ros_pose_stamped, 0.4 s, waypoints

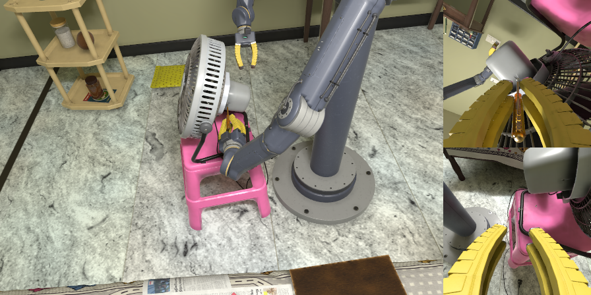R 370 -202 658, 0 77 -64, 100 0 0, 35. L 457 142 660, 1 -100 -5, 81 3 -59, 9. Camera 423 1111 1589, 6 -67 -74, -100 2 -10
right_pose: {position: {x: 0.3699, y: -0.2020, z: 0.6583}, orientation: {x: -0.640, y: -0.641, z: -0.300, w: 0.299}}
right_gripper: {position: 0.0346}
left_pose: {position: {x: 0.4572, y: 0.1423, z: 0.6598}, orientation: {x: 0.327, y: 0.647, z: -0.613, w: 0.314}}
left_gripper: {position: 0.0094}

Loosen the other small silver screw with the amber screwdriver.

right_pose: {position: {x: 0.3698, y: -0.2021, z: 0.6583}, orientation: {x: -0.640, y: -0.642, z: -0.300, w: 0.299}}
right_gripper: {position: 0.0338}
left_pose: {position: {x: 0.4573, y: 0.1503, z: 0.6596}, orientation: {x: 0.328, y: 0.647, z: -0.612, w: 0.315}}
left_gripper: {position: 0.0000}
